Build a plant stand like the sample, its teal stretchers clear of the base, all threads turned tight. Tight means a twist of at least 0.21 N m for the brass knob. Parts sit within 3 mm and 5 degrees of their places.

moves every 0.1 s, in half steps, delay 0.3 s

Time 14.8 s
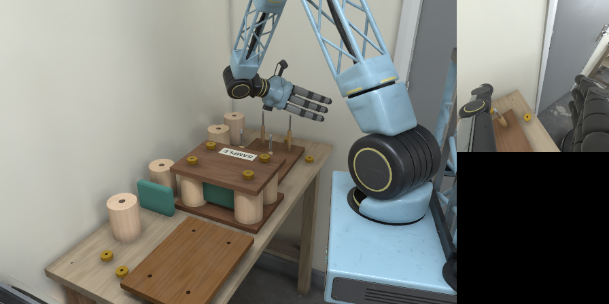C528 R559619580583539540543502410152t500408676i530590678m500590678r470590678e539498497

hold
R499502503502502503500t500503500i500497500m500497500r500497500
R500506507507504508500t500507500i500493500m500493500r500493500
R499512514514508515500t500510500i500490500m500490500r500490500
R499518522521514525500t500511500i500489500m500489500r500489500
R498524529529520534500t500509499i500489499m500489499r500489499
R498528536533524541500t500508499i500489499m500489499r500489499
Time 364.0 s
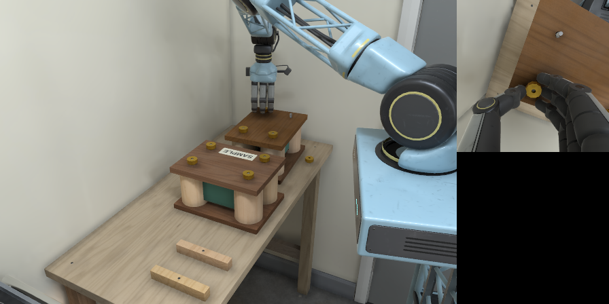C528 R526640621499600500492500400027t500475676i530519677m500525678r470519677e511520518

R502502499500428500500m500504501
R502500499500410500500m500503502
R502498499498406501500i500501500m500501502
R500498500498404501500m500499501
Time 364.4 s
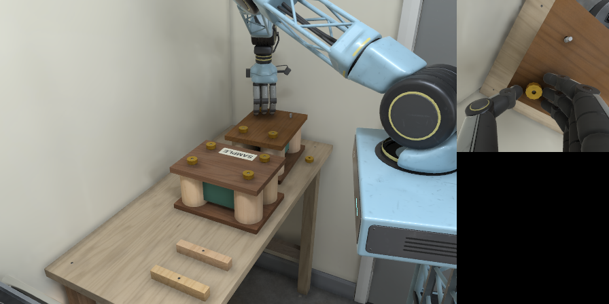C528 R526641621500600500528500404040t500467676i530529678m500530677r470529678e514519519

R500500500500404500500
R499500498500406500500
R499500498500406500500
R500500500498404501500
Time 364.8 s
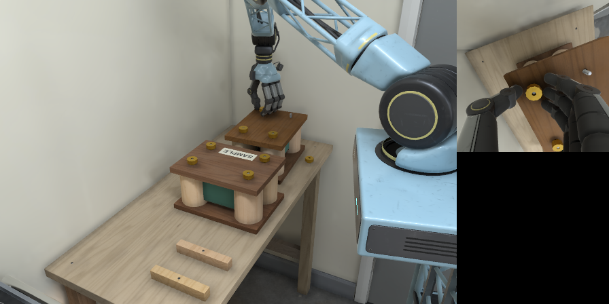C528 R526641621500600500582500443040t500467676i530530678m500530678r470530678e520514521

R500500500498402501500
R502500499498400501500
R499498498499400503500
R500498500501402502500
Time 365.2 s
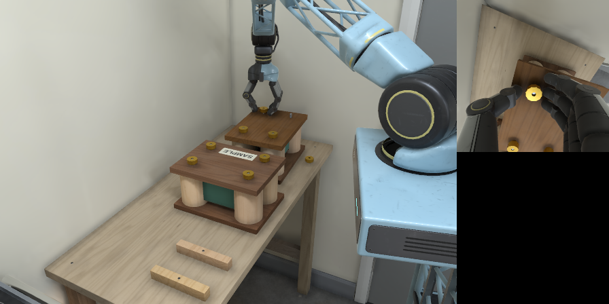C528 R527641621500600499600500499039t500467676i530530678m500530678r470530678e527510524

R502500499500402500500
R499500498498402501500
R500500500498400501500
R502500499498398501500
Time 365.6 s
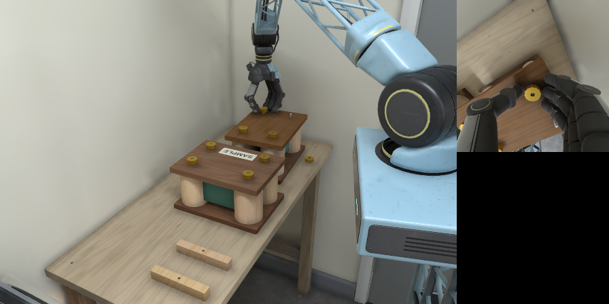C528 R526641621500600500576500565039t500467676i530530678m500530678r470530678e535506526

R501500497498398501500
R499500498499398503500
R500500500501398502500
R500500500500398500500
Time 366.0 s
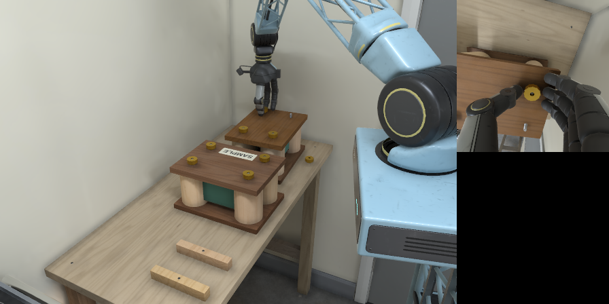C528 R526641621501600500506500600039t500467676i530530678m500530678r470530678e543504529

R499500498498398501500
R500500500498396501500
R503500501498396501500
R500500500500398500500
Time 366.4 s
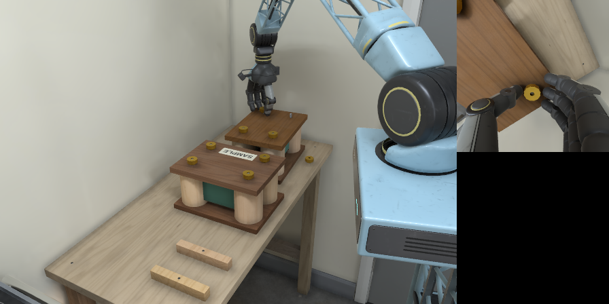C528 R526641621501600500445500584039t500467676i530530678m500530678r470530678e551502532

R499500498498398501500
R502500499498398501500
R500502500498398501500
R500502500499398503500
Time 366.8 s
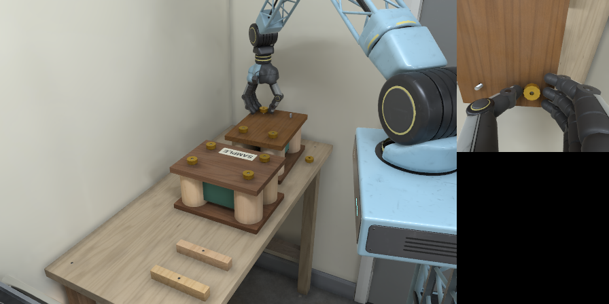C528 R526641621501600500403501525039t500467676i530530678m500530678r470530678e560502535

R499500498499396503500
R502500499500396500500
R500500500500398500500r500501500
R497500499498400501500
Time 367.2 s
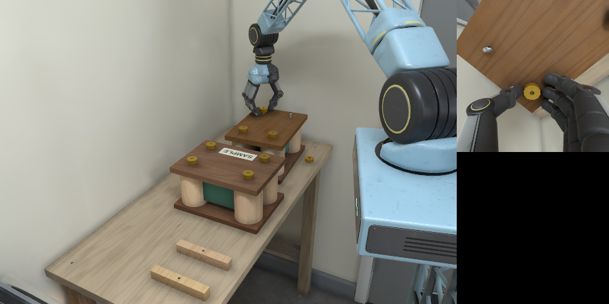C528 R527640621500600500416500446039t500467676i530530678m500530678r470529678e570503538

R500500500498400501500
R500502500498400501500
R499502498499400503500
R499502498499404503500
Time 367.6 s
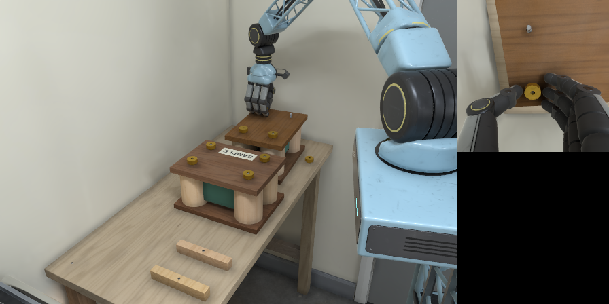C528 R526640621500600500464500407039t500467676i530530678m500530678r470530678e578506541

R500502500500424500500
R500502500500448500500t500501500
R497502499500464500500
R500502500498470501500
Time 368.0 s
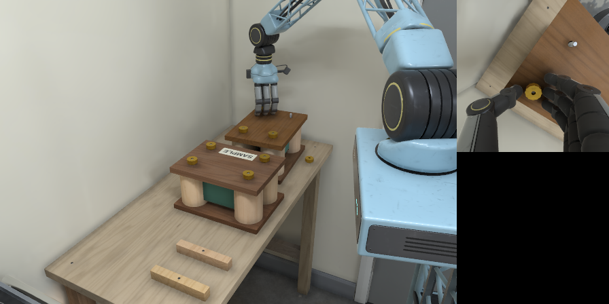C528 R527640621500600500532500405039t500467676i530530678m500530678r470530678e585509543

R499502498498470501500
R499502498498470501500e519512505
R500502496500468500500e544532516
R499502498500470500500e570554524
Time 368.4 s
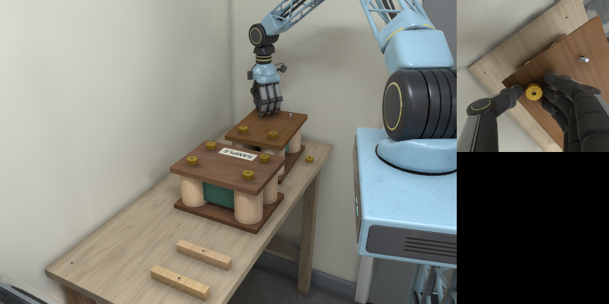C528 R526640621499600500553500415038t500468676i530530678m500530678r470530678e588511544

R500502500500482500500t500499500e558548520
R501502502
hold
hold
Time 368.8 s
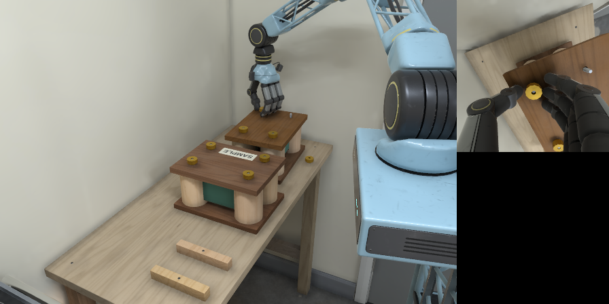C528 R527640621500600500566501425038t500469676i530530678m500530678r470530678e598518548

R500500500498504501500t500503500i500497500m500497500r500497500
R499500498500506500500t500504500i500496500m500495500r500495500
R501500497499508498500i500496500
R500500496499514498500t500504500i500496500m500495500r500495500
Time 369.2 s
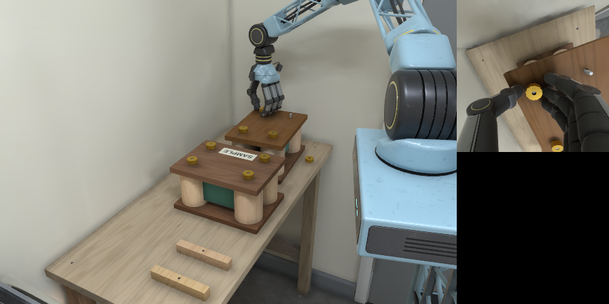C528 R526640621499600500566501425038t500468676i530530678m500530678r470530678e599519548

R501502497500544500500t500504500i500496500m500495500r500495500
R502502499500574500500t500504500i500496500m500499500r500495500
R500500500500592500500t500504500i500496500m500501500
R500502500499596498500t500508498i500497499m500495499r500497499e470480492
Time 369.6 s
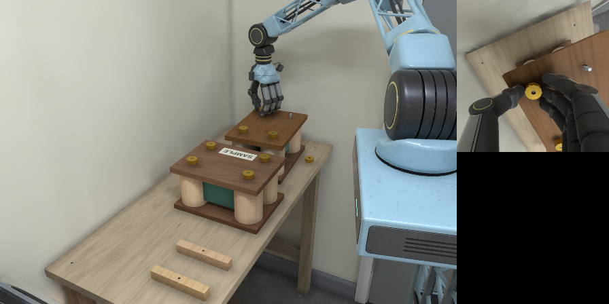C528 R527640621499600500548501412028t500473676i530524678m500525678r470523678e597517547

R503502501501596497500t500517494i500493498m500490497r500493498
R503502498499598498500t500522491i500491497m500487496r500491497
R502500496499600498500t500520491i500493497m500489496r500493497
R503500494500600500500t500517494i500496499m500488497r500496499
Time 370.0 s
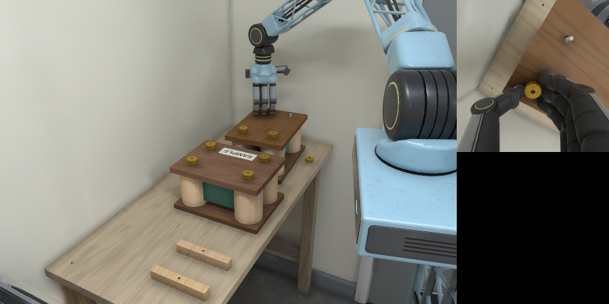C528 R526641621500600501483501401025t500475675i530519677m500524678r470518677e591513545

R503500494501600497500t500515495m500489497r500499500
R502500492501600497500t500514495i500501501r500500501e464482486
R499500491499600498500t500513496r500501501
R499500491500600500500t500511496i500503501m500491498r500502501
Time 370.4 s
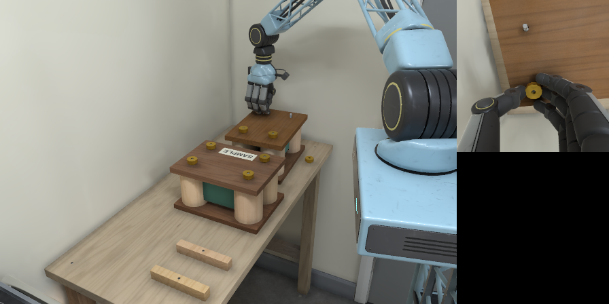C528 R527641622499600501429500430024t500476675i530514675m500524678r470513675e583508543

R498500492499600498500
R498500492501602497500t500508497i500503501m500493498r500503500
R498500492501602497500t500509497m500492498
R495500491499604498500t500510497i500501500
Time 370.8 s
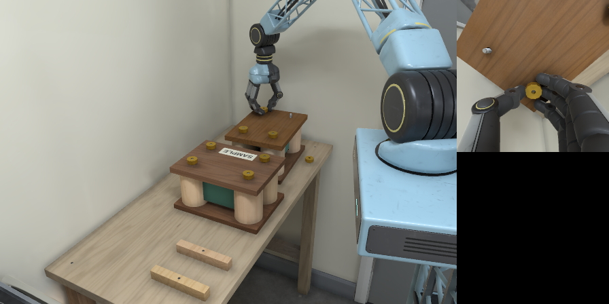C528 R527641622500600501400500493025t500476675i530516676m500524678r470514676e576505540

R494500494499604498500t500512496i500499500m500490498r500499500
R494500494499604498500t500513496
R493500495501604497500i500498500r500498500e457494486
R493500495502604499500e458496487
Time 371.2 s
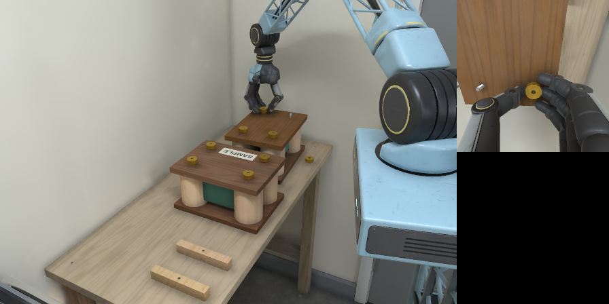C528 R528641621500600500421500561025t500476676i530517676m500524678r470516676e567503537

R492500498500604500500t500512496
R490500499500604500500t500510496i500501500m500492498r500501500
R491500501499604498500t500508497i500502500
R491500501499602498500m500493498r500502500
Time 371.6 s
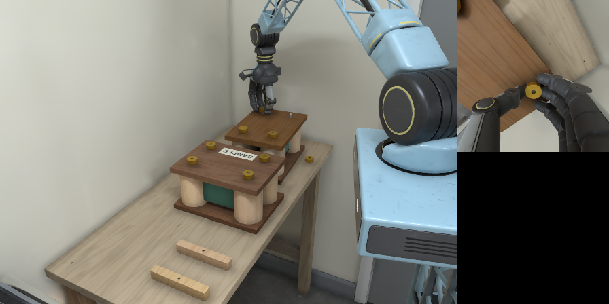C528 R528641621500600500482500598025t500476676i530515676m500524678r470514676e559502534

R492500502500602500500r500502501
R492500502502604499500m500492498
R493500504502604499500t500511496i500499500m500491498r500499500
R494498506500604500500
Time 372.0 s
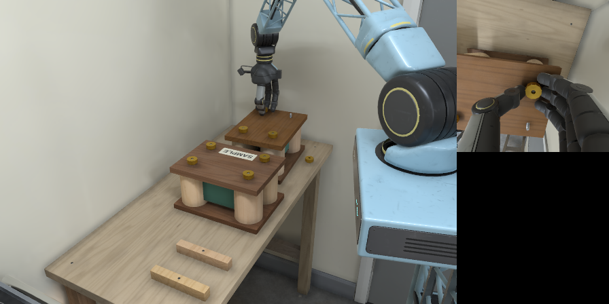C528 R527641620500600500560500580025t500475676i530517676m500524678r470516676e550502531

R496498505500604500500
R499500503499604498500t500509497e463512489
R500500500501604497500m500489497
R503500501502604499500
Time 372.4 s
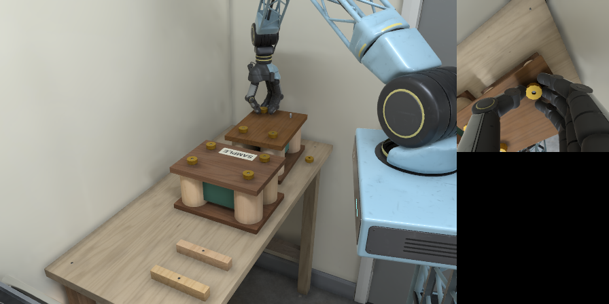C528 R526641621500600499598501519025t500477675i530516676m500525679r470515676e540504528

R502500499502602499500t500507498
R502500499500600500500i500501500r500501500
R502498499500598500500m500490497
R502498499500598500500
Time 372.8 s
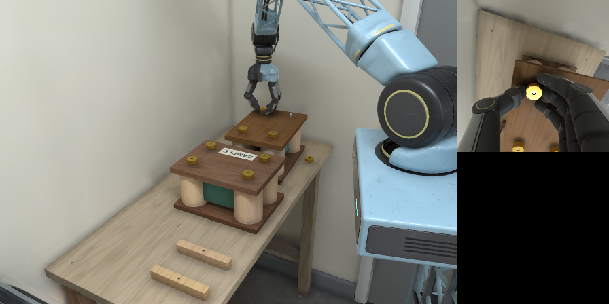C528 R526641621500600500590500457025t500477675i530516676m500525679r470515676e532507525

R501498497501592497500t500507498
R502500499499570498500
R502500499500546500500
R502500499500532500500
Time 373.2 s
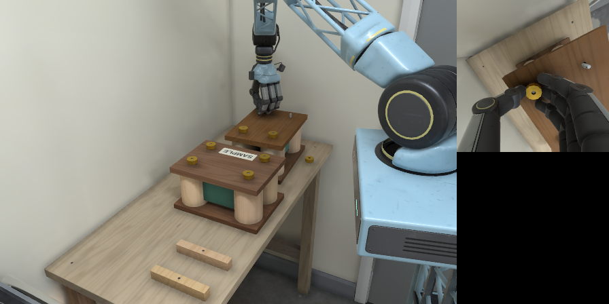C528 R526641621499600500542500409025t500476676i530517676m500525679r470516676e525510523

R501498497500530500500
R499500498499530498500
R501500497500530500500
R501500497500530500500e465524488
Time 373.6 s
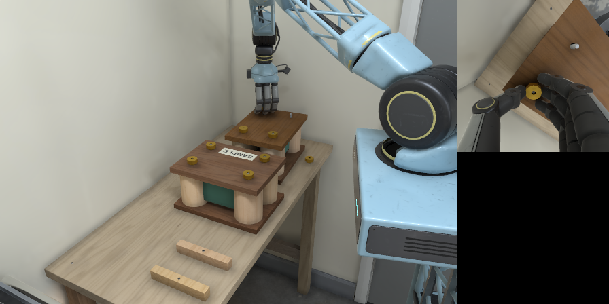C528 R526641621499600500515500401025t500476676i530517676m500524679r470516676e522512521

R501498497500528500500e439548478
Re445546481
R499498498502506499500
hold
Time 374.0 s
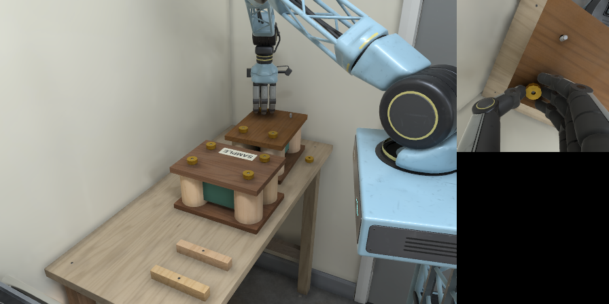C528 R527641621499600500491500400025t500476676i530517676m500524679r470516676e515517519

hold
R500498500500496500500t500506498m500494498
R500498500500492500500t500502499m500498499
R501496502500490500500t500499500m500501500
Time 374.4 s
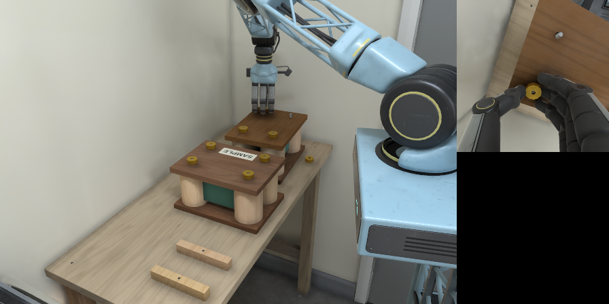C528 R526641621500600501490501400025t500476676i530517676m500524679r470516676e512520518

R503496501500486500500i500501500r500501500
R503498501500458500500t500499500i500502500r500502500
R502500499500426500500t500499500m500501500
R500498500498408501500t500496500i500504500m500502500r500504500
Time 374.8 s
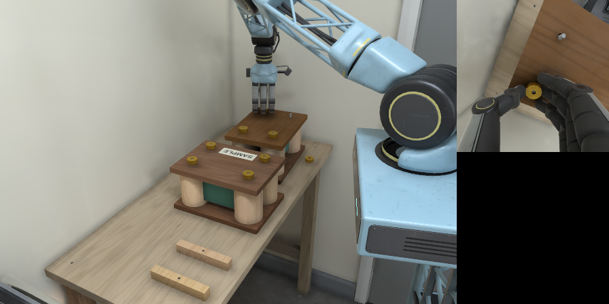C528 R527640621499600501497501400028t500475676i530517676m500526679r470516676e513519518

R500498500498404501500t500492500i500508501m500505499r500509501
R500500500500404500500i500509501m500505499r500510501
R499500498500404500500t500496499i500508501m500502499r500509501
R501500497500402500500t500499500r500506501
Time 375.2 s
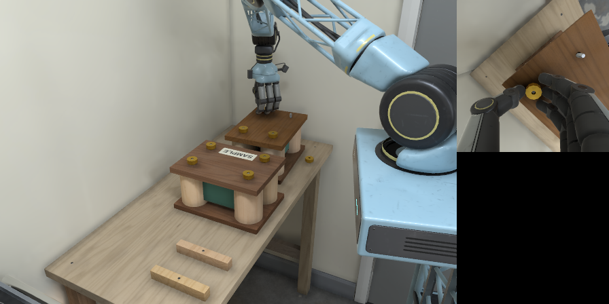C528 R527640621499600500553500415033t500471676i530521676m500528679r470520676e518515520

R502500499500402500500i500503501
R502498499498402501500
R499500498498402501500
R500500500498400501500
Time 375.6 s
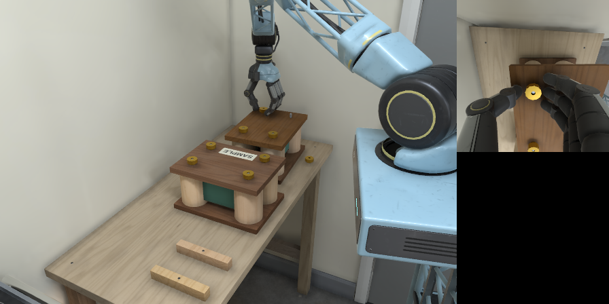C528 R527640621500600500597500477040t500467676i530529678m500531678r470529678e525510523

R500500500500400500500
R499500498501400502500
R499500498499400503500
R502498499498398501500
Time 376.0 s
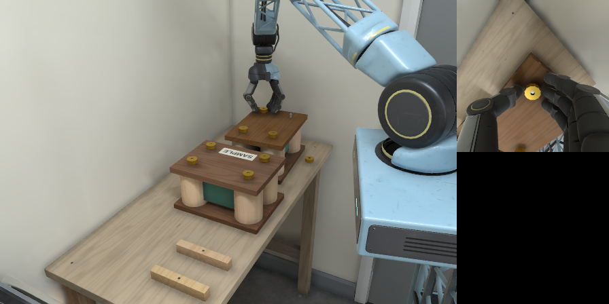C528 R527640621501600500593500538040t500468676i530530678m500531678r470530678e532507525

R500500500498398501500
R499500498498398501500
R502498499500398500500
R502498499500398500500
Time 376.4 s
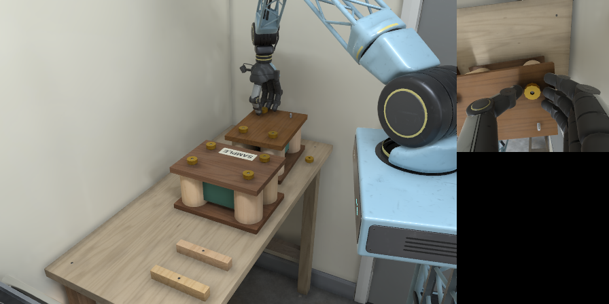C528 R527640621500600500544500590039t500468676i530530678m500531678r470530678e540504528

R499500498498398501500
R499502498498396501500
R500500500499396503500
R500500500499398503500
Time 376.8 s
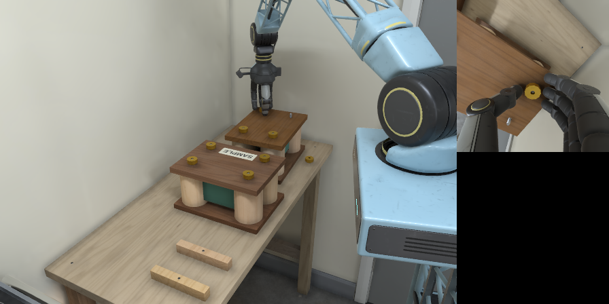C528 R527640621501600500473500596039t500468676i530530678m500531678r470530678e548502531

R500498500498398501500
R500500500500398500500
R499500498498398501500
R502500499498398501500
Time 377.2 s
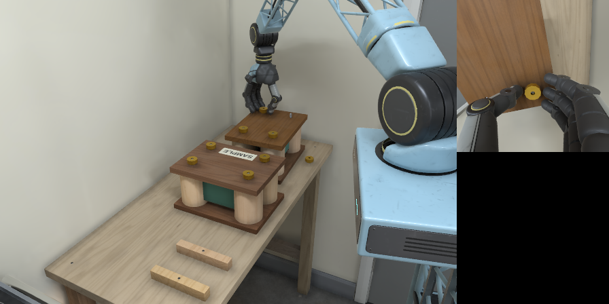C528 R527640621501600500411500546039t500468676i530530678m500531678r470530678e557502534

R500500500498396501500
R500500500499396503500
R499500498499398503500
R502500499501398502500
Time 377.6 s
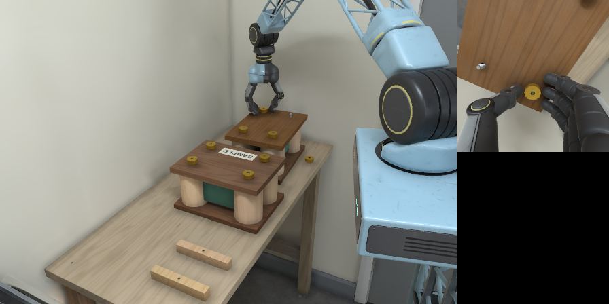C528 R527640621500600500401500483039t500468676i530530678m500531678r470530678e566502537

R499500498500398500500
R500500500500398500500
R500500500498400501500
R500500500498402501500
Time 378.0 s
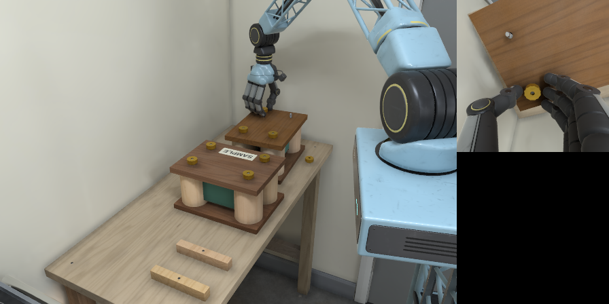C528 R527640621500600501438500422039t500468676i530530678m500531678r470530678e575504540

R499500498499402503500
R499500498501408502500
R502500499500430500500
R500500500500454500500
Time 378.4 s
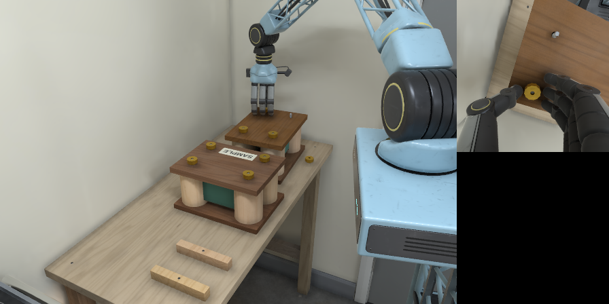C528 R526640621500600500504500400039t500468676i530530678m500531678r470530678e583508542

R498500501500468500500
R499500498498470501500
R499500498498470501500
R500500500500468500500e527516507
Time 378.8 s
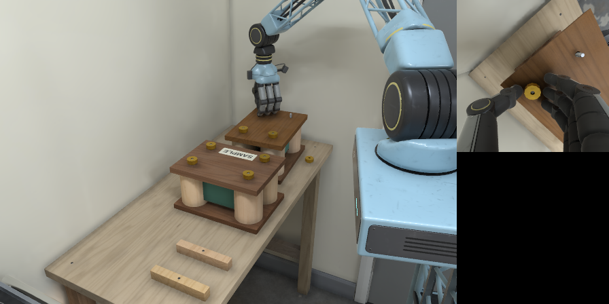C528 R527640621500600500544500410039t500468676i530530678m500531678r470530678e587510544

R499502498500468500500e551536516
R500502500500474500500e568552521
R503500501500486500500
R500500500
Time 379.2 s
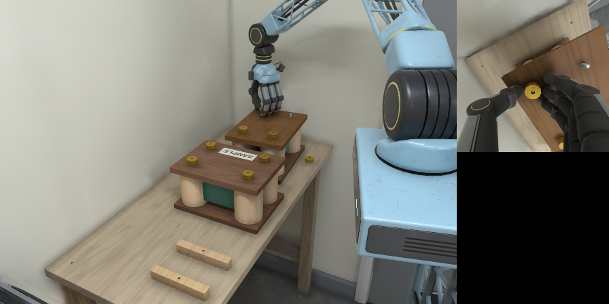C528 R526640620500600500563500423039t500468676i530530678m500531678r470530678e593514546

hold
hold
hold
hold
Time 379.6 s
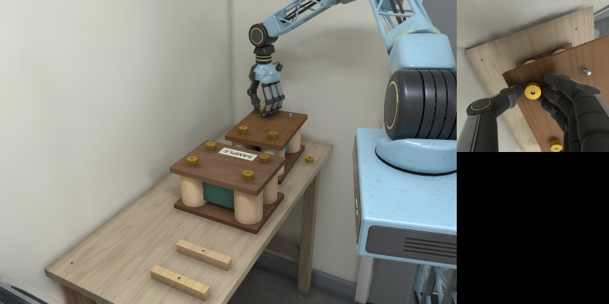C528 R526640621500600500566500425039t500468676i530530678m500531678r470530678e598518548

R502500499
R503500501
hold
hold
hold
